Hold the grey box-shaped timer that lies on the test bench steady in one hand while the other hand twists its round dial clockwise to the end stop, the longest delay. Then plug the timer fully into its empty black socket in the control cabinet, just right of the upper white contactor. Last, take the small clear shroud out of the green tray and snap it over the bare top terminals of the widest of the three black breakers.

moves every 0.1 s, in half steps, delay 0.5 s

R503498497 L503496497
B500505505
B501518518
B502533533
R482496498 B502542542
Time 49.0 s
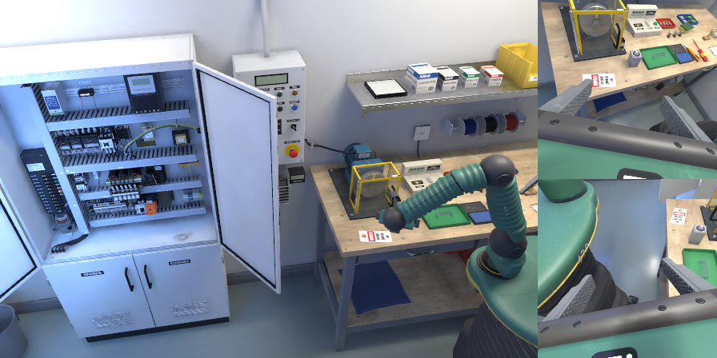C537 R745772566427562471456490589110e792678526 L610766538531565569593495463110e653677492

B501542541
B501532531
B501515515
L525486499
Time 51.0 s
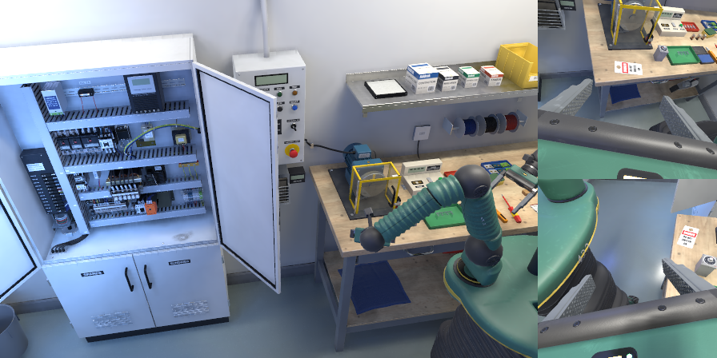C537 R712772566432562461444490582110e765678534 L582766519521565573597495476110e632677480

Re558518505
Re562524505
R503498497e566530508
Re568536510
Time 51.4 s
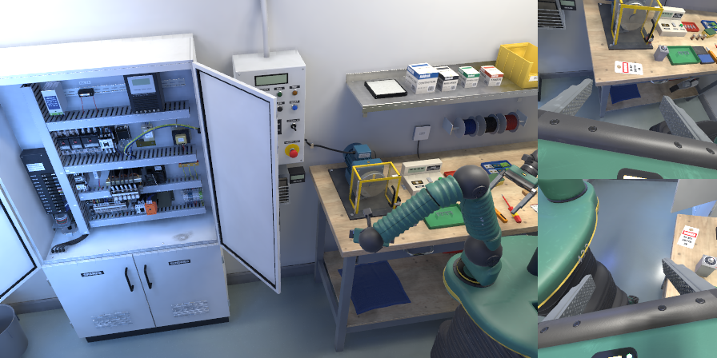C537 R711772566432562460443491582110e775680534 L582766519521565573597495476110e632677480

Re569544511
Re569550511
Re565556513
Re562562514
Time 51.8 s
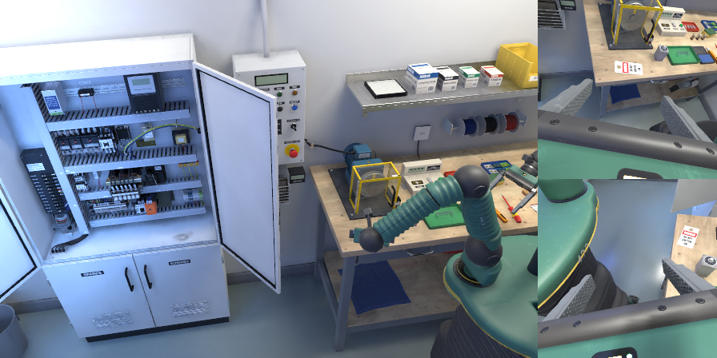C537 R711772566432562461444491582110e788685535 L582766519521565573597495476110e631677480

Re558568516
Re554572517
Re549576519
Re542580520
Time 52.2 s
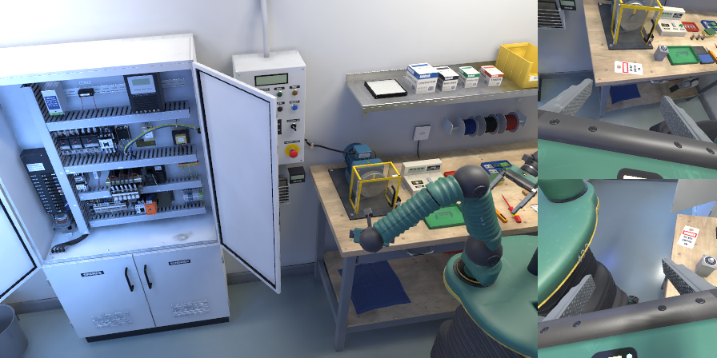C537 R712772566432562461444491582110e802695538 L582766519521565573597495476110e631677480

Re536584520
Re530588521
R501496497500500500460e520590524 L501498497500500500460
R492500501506498500460e509566522 L511502506499504503460
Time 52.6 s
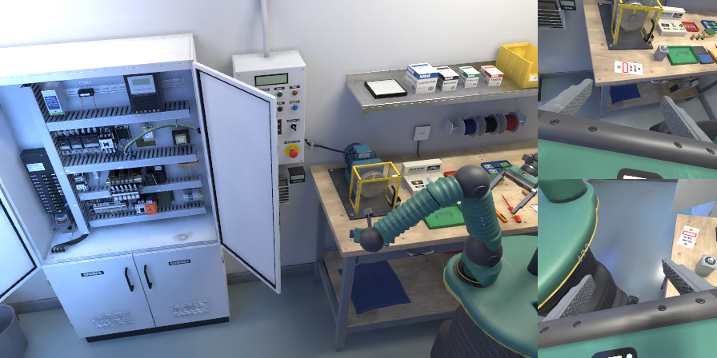C537 R712772566432562461444490582110e813709541 L582766519521565573597495476110e632677480

R479506506517498500463 L523508521496512506460
R458516512532496498500 L542520541493522514463
R438524522547492499500 L561532562490532519500
R424532530559490496500e453448529 L575540576485540523500
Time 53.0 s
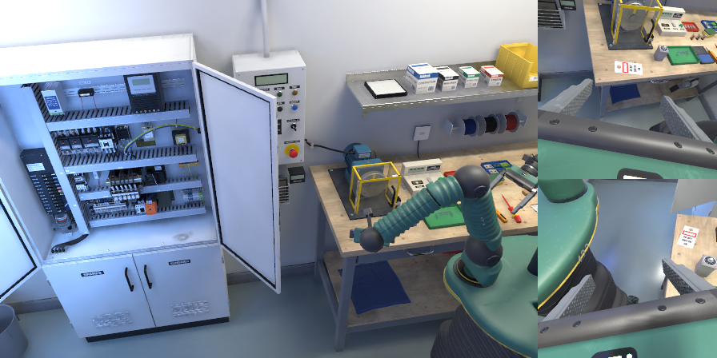C537 R712771566432562461444490582096e820728545 L582766519521565573597495476094e632677480

R417536535564492494500e440430528 L583542583484544526500
R417538535567492491500e420404521 L585542585485546527500
R421538534568490486500e392378509 L584542583485546527500
R425540532566490482500e353356487 L583542583484546526500
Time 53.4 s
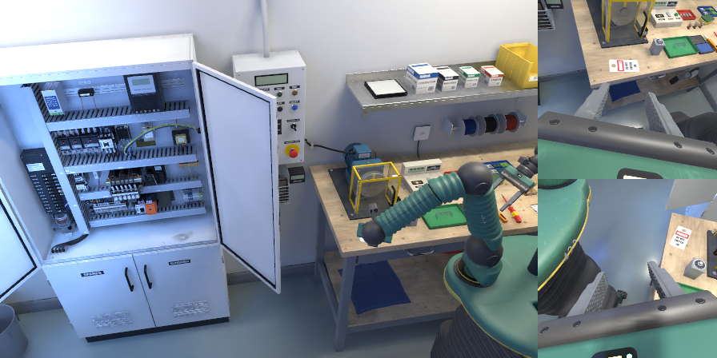C537 R703775569434570472441474576066e817727550 L590770528525570566593502462050e636676484

R429544532565492479500e317358467 L581544584484544526500
R435546530562490473500e309398468 L579542585485544527500
R438546529560490468500e331464502 L579542585485546527500
R440546534559492464500e350520534 L580540587487546527500
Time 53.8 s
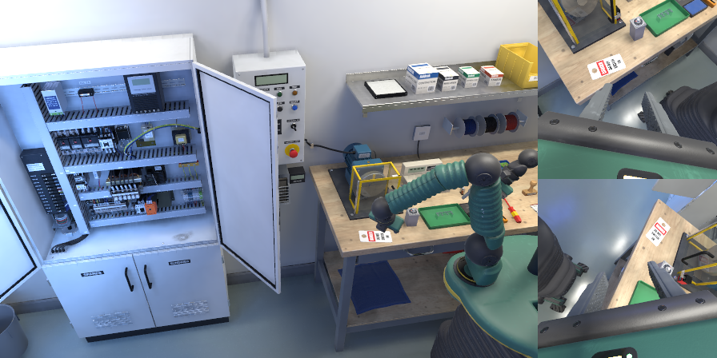C537 R684785578442581507432447550066e800709555 L610781548530584545571513431050e643674490

R444552537557494460500 L580542589486544525500
R448558538553496455500 L580542589485544527500
R451560534550496452500 L580540587485544527500
R455560528545496450500 L576538584487544527500
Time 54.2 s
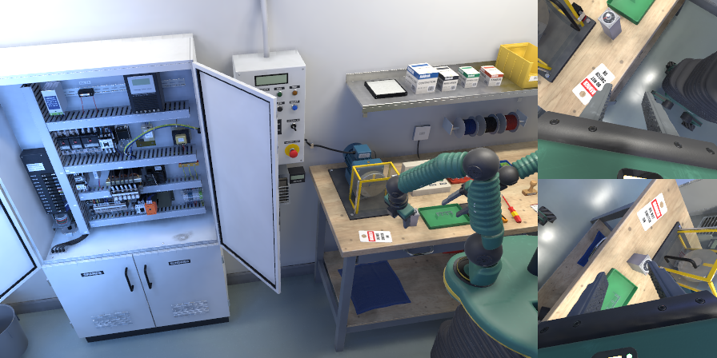C537 R672795583455582534419446524066e764690553 L624790564526593528545514412050e642675498

R459556523540496450500 L572536579488542524500
R470544516531498458500e396590483 L559528563491534521500
R465532494516494474500e436568491 L569506554495522509500
R506482504503504501500 L504500483499496498500
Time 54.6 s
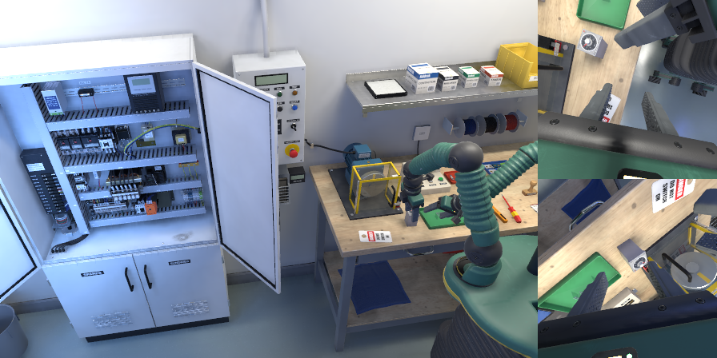C537 R658809591480573565404472501066e732703559 L642800585512599508508508401050e640681517

hold
hold
R499498503
hold
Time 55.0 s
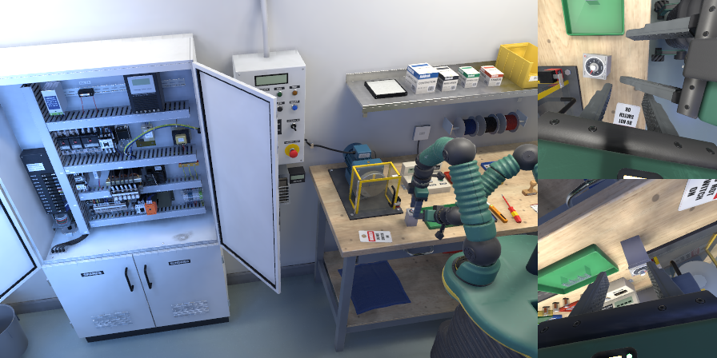C537 R657815595490568573401486499063e718713558 L645804593502600503492503400050e644686528

L504494499
R501494497500500500500 L503488503
Re503508507 L501488504
Re509518518 L503492501
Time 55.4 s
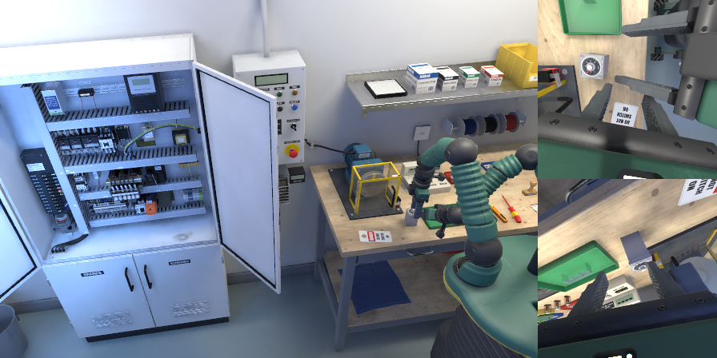C537 R658813595490567573401485500065e719712558 L644805591502600503493503400050e644686529

Re514526525
R499500503501500497500 L502492506499500498500
R493508503504500494500 L504484520
R481520507508498488500 L508486538499502498500
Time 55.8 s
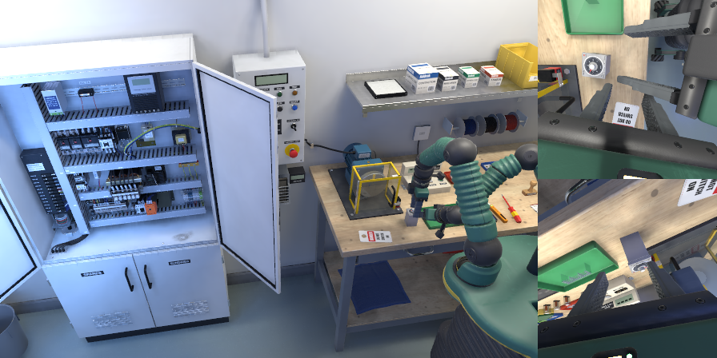C537 R657813595490568573401485499066e719712558 L644804592502600503493503400050e644687529

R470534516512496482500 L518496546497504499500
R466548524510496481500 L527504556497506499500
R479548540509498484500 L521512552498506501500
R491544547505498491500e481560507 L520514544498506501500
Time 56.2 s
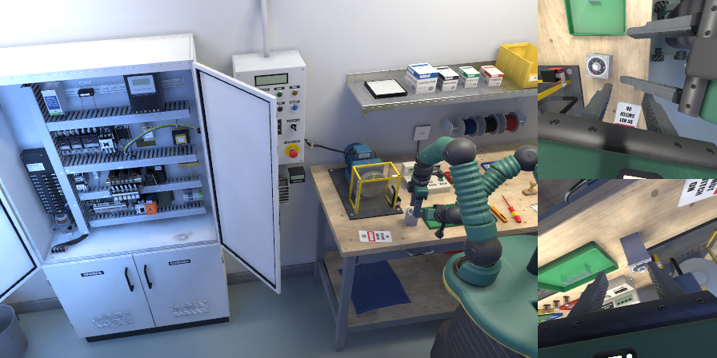C537 R657814596491567574401487500065e719717561 L644803595502600503493503400050e644687530

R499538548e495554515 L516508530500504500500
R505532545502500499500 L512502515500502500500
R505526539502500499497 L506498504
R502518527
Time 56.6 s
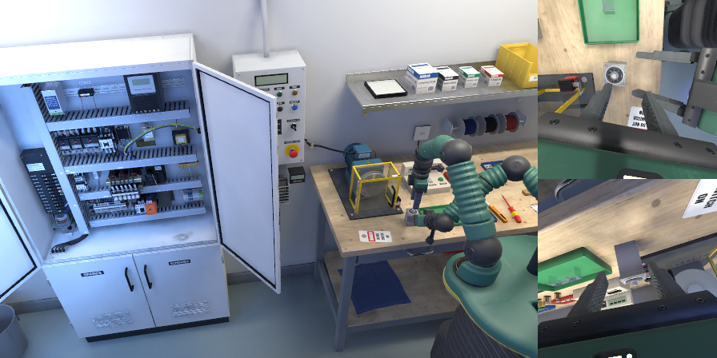C537 R650824602497562578400499497066e710728559 L648805607502600500487500401050e645694539

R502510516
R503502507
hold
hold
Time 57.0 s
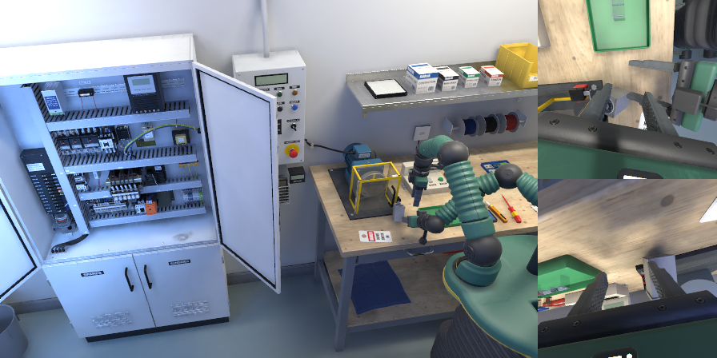C537 R650832611498561579400500497063e709736561 L650806610502600500486500401050e645698542

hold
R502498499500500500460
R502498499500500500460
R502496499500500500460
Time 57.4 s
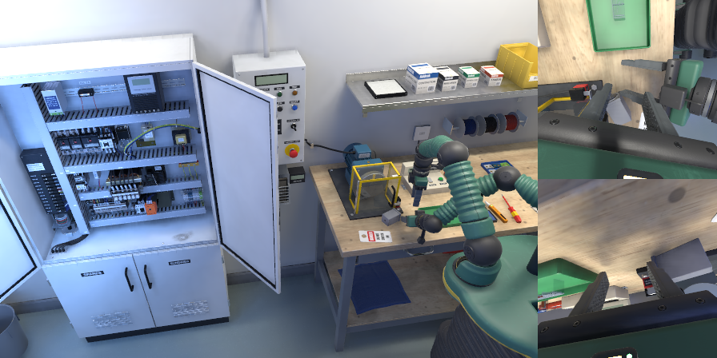C537 R650833613498561579400501497063e709738562 L650806610502600500486500401050e645698542

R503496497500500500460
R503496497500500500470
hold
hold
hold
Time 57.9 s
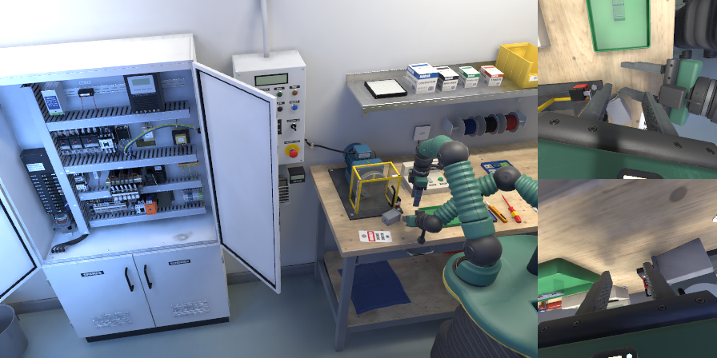C537 R650833613498561579400501497038e709738562 L650806610502600500486500401050e645698542

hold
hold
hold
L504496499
